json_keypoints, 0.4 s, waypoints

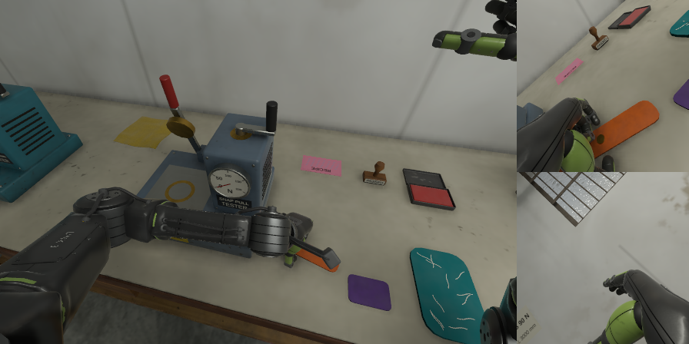R 464 -140 491, 58 80 15, 73 -59 35, 96, tips 15 -12 123, 21 106 124, 4 106 125, -13 107 122, -28 104 102. L 415 -5 -2, -2 -8 -100, -96 28 -1, 32, tips 16 -15 108, 16 -79 109, 6 -43 74, -10 -40 66, -21 -39 60. Camera 101 19 551, 70 17 -70, 24 -97 0
{"right": {"points": [394.9, -236.4, 473.4, 421.5, -105.8, 470.8, 506.4, -173.9, 511.0], "thumb": [14.9, -12.0, 123.1], "index": [21.1, 105.6, 124.2], "middle": [3.9, 106.3, 125.3], "ring": [-12.6, 106.7, 121.6], "little": [-28.2, 104.3, 102.2]}, "left": {"points": [417.2, 4.7, 117.9, 390.4, 1.7, -1.9, 439.9, -12.7, -1.5], "thumb": [15.6, -14.6, 108.1], "index": [15.5, -79.0, 109.3], "middle": [6.4, -43.2, 73.9], "ring": [-9.7, -40.0, 65.6], "little": [-21.2, -39.2, 59.5]}}

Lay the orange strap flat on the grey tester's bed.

{"right": {"points": [395.2, -236.3, 473.2, 421.9, -105.7, 470.6, 506.7, -173.8, 510.9]}, "left": {"points": [417.2, 5.0, 115.6, 395.8, 0.5, -4.1, 434.7, -10.8, -3.8], "thumb": [16.4, -22.3, 106.5], "index": [16.4, -71.2, 107.1], "middle": [6.4, -43.3, 73.6], "ring": [-9.7, -40.0, 65.7], "little": [-20.5, -39.2, 58.7]}}
